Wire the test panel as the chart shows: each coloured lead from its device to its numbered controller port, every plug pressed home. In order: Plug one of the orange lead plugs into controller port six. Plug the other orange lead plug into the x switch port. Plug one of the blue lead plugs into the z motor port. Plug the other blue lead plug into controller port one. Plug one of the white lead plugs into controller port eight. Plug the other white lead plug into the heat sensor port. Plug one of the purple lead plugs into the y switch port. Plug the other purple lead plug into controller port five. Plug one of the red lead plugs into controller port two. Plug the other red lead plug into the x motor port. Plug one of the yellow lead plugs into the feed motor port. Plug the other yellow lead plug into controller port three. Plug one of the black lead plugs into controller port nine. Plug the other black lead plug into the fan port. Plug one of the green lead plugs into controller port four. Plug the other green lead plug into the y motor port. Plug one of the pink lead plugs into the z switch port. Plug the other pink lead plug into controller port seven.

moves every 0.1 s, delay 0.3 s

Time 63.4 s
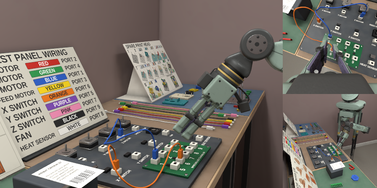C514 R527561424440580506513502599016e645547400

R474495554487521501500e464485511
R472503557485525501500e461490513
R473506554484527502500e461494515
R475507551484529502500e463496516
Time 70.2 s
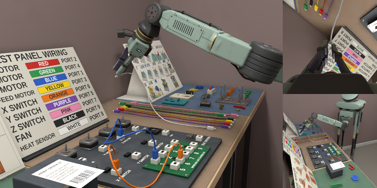C514 R482542523446578533511545411010e579528451

R525501462515469490500e526494470
R525501463515470491500e525496473
R525501463515469492500
R524501463516469493500
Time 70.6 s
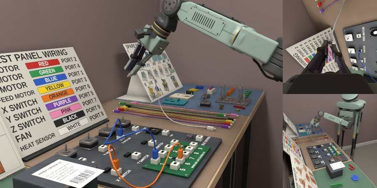C514 R494540505445580524554556437010e589525436

R524501463516469494500
R524500463516470495500e529501477
R525500463517470495500e532501477
R525500462518469495500e532504478
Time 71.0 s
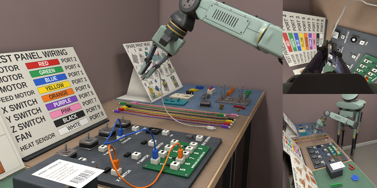C514 R505540489444581517580558483010e600525424

R525500462517470496500e532505480
R526501461517471496500e534506481
R528500459518471497500e537510481
R528501457518471497500e540511482
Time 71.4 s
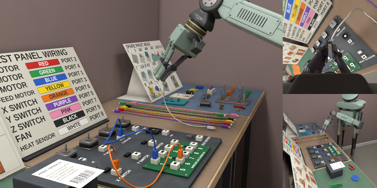C514 R516540473443581512579550535010e614526414

R530508453519471497500e543516483
R530518455519473497500e543522485
R521535467519474497500e534528489
R512550481517475497500e526532492
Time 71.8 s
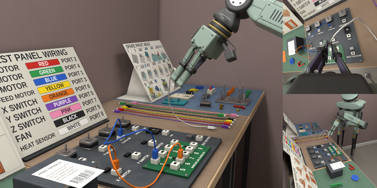C514 R529540454442581508554531578010e630530406

R504552493512482498500e514531496
R501544498507490499500e509525498
R501533500503496499500
R501522500
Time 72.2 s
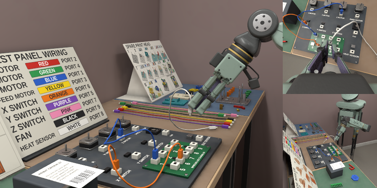C514 R537557442442581508521506598010e646543400

R500514500
R500508500500500500500
R500504500
hold
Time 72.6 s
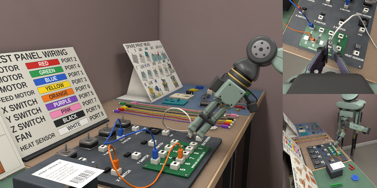C514 R537571441442581508515501599010e649552400

hold
hold
hold
hold
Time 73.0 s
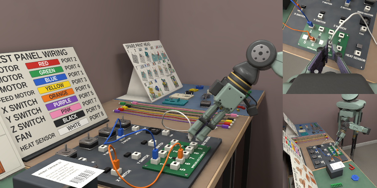C514 R537572441442581508515501599010e650553400

hold
R499504500501500500500
R499508500501501500500
R499509500501501500500
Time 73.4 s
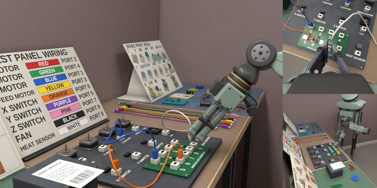C514 R537572441442581508515501599010e649553400

R500508500
R500507500
R500505500
R500505500
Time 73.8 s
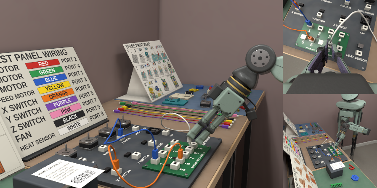C514 R537575441442581510516500599010e650555400

R500505500
R500506500
R499508500500500499500
R499511501e500501500
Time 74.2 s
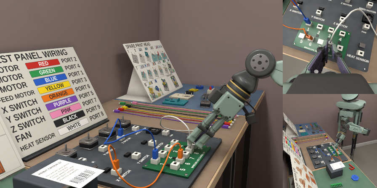C514 R537577441442581510516500599010e650557400

R498512501
R498512501
R498512501
R498513501
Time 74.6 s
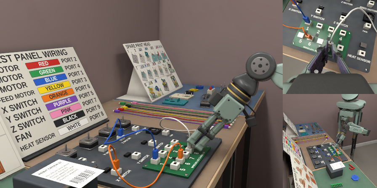C514 R537579441441580510516500599010e651558400

R498512501
R499509501
R499505501
R499503500
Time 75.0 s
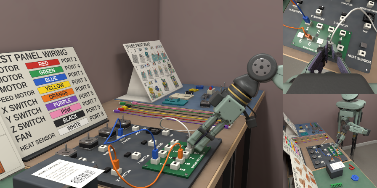C514 R537579441440579510516500599010e651559400

R500501500
hold
hold
R500501500500500499510
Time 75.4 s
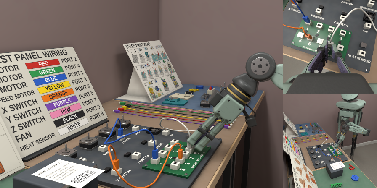C514 R537579441442581510516499599010e651558400

R500501500500500499508
hold
hold
R501496500500500497500
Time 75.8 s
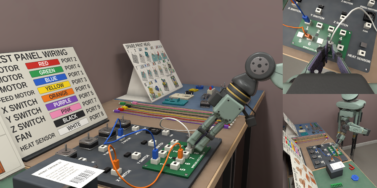C514 R537579441442581510516499599012e650558400

R504491499499500492500
R509484498497500486500
R513476498496500479500e475452504
R516467498496500476497e470446509
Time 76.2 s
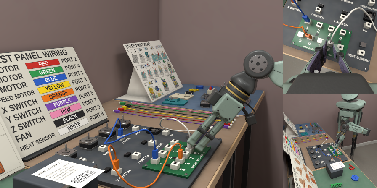C514 R537578441445583510516499599018e649557400

R517455497496501475500e469445514
R514444499497501480500e473449517
R508438504498501490500e480457517
R504448519498501495500e481465517
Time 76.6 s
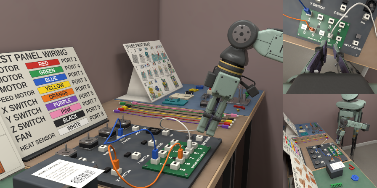C514 R543566440474596505516499599017e640539402

R502471542496502495500e476472519
R501494558494503492500e468477523
R501507563492504490500e461480528
R501512564491506488500e454482535
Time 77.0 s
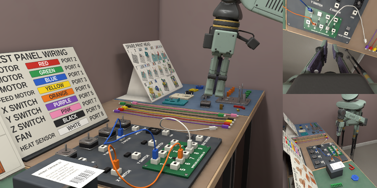C514 R547543446489599502517500598015e630520409

R501514563489506485500e449485543
R501516562488506483500e446489552
R501519563488506482500e449490560
R502526557487505482500e458488564
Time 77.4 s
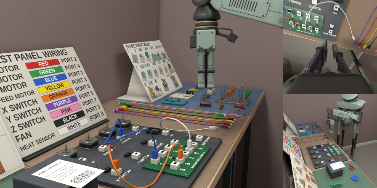C514 R547546473505599489526510596015e613510422

R504536549486503482500e464492566
R505542537486502483500e471498562
R505544522486502484500e478502555
R504537510488501487500e485504544
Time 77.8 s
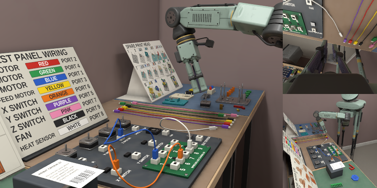C514 R548556499530590467537520591015e591505448

R503527503491501491500e490505531
R502518500494501495500e494503521
R500511499497500497500e497502512
R500506500e499501506
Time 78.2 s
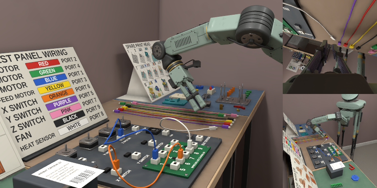C514 R550573508549572450544529585015e580506473

R500502500500500500500
hold
hold
hold
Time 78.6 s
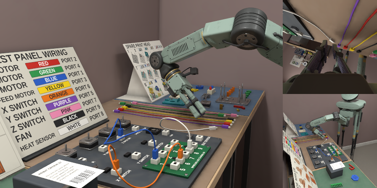C514 R550578508552567447546530583015e578507479

hold
R501500499501495500500
R501500497501489501500
R501500495502483501500e499507481
R501500494502477501500e499510475
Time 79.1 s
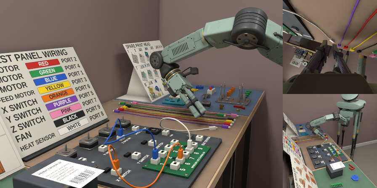C514 R550577508552568447545531584015e578507479

R502500492502472499500e500512472
R502500492501470497500e501513473
R502501492500473495500e502510478
R501501493499477494500e501511482
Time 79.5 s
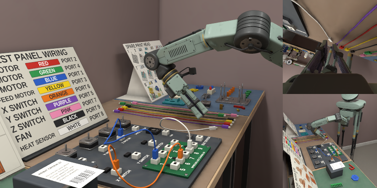C514 R551577506564569466518529594015e578509472

R501501496499483494500
R501500497499489495500
R501500498499493497500
hold
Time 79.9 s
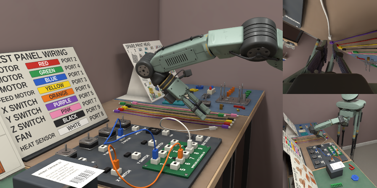C514 R551578503576564493484529594015e579514462

R500501500500499500500
R500500500
hold
hold
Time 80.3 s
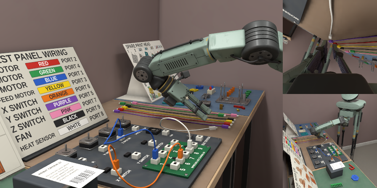C514 R552578502579561499477531592015e579516459

hold
R503503499
R506506498e501503493
R509510497e502509486
R510514497500499499500e502513484
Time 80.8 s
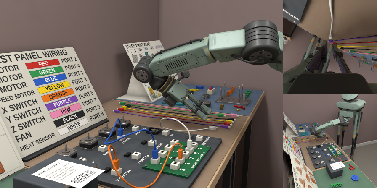C514 R552578502579561500476531592015e579516459

R508514499e500514488
R504511500500500500500e499512492
R504507501
R504505501
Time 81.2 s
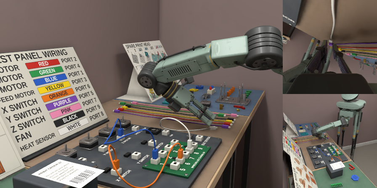C514 R556583501580561500476531592015e580519454

hold
hold
R499500499500500500485
hold
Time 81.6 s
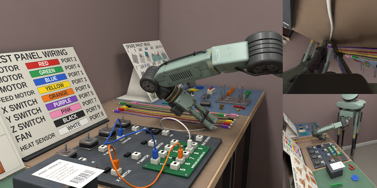C514 R557586501579561500476531592015e580523452

hold
R500501501
hold
hold
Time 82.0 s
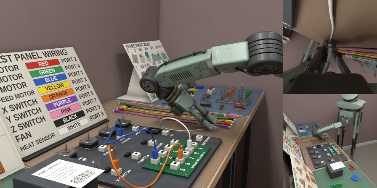C514 R557586501579561500476531592011e580523451

hold
hold
hold
hold
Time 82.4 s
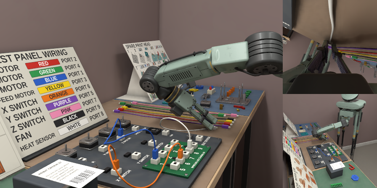C514 R557586501579561500476532592010e580523452

R500496501501500505500
R501490501501500511500e512486487
R502483499500500517500e519484478
R503477499500500523500e526483471
R502470497500500528500e532485465
R501464493501501531500e536490462
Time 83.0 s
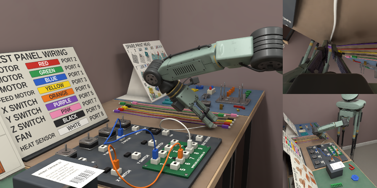C514 R558583501572569500473528592010e582520449

R500459489503503532500e537497462
R498457485504507532500e540494466
R497457482503511530500
R496457481502514529500
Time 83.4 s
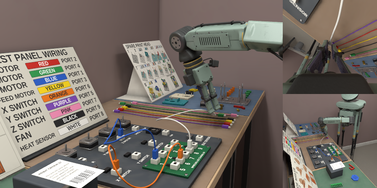C514 R558569499535594500465513593010e596513435

R494461478501515529500
R492465473499516529500
R490476470498515529500e543523470
R488489467498512530500e545536469
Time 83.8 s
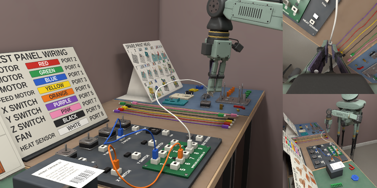C514 R557550491489599503480495598010e614510421

R486507462498510526500e543549471
R485524462498508520500e537555478
R488543474497506511500e526550485
R495554489497504504500e516539492
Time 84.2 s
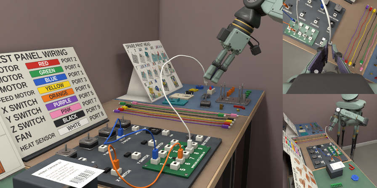C514 R552541477447585507504494600010e633520408

R499551498498502500500
R500543500
R500532501
R501523501
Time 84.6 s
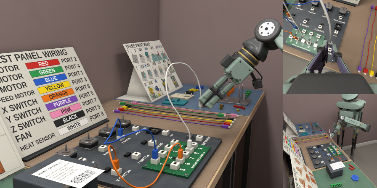C514 R548560468436576509513499599010e646542400

R501513500500500500500
R500508500
hold
R500501500
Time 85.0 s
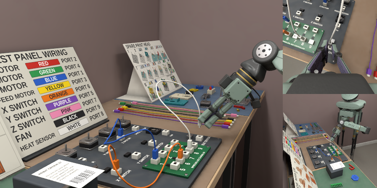C514 R548573468436577509513500599010e647551400

hold
hold
hold
hold
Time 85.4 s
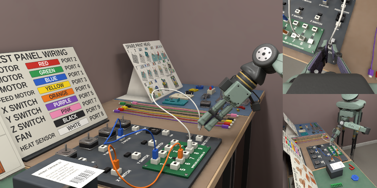C514 R548574468436577509513500599010e648552400

hold
hold
hold
hold
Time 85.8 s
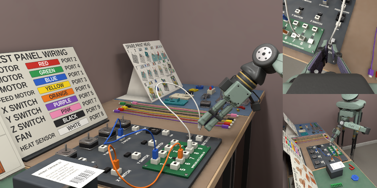C514 R548574468436577509513500599010e648552400

hold
hold
hold
R500504500499500500500
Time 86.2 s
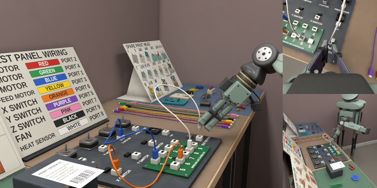C514 R548574468436577509513500599010e648552400

R500508500499499500500e502499499
R501509500
R501507500
R500506501
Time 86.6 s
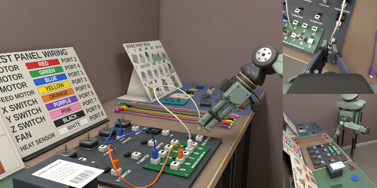C514 R548575468436577508513500599010e648552400

R500505500
R500505500
R500505500
R499507500
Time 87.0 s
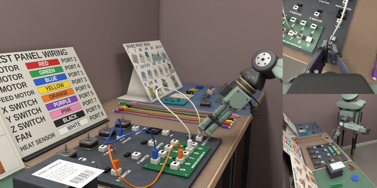C514 R548578468436577508512500599010e648553400

R499509500
R498511501
R498513501
R498514501
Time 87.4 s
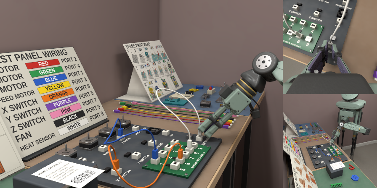C514 R548580468435576508512501599010e649554400

R498513501
hold
hold
R498509500
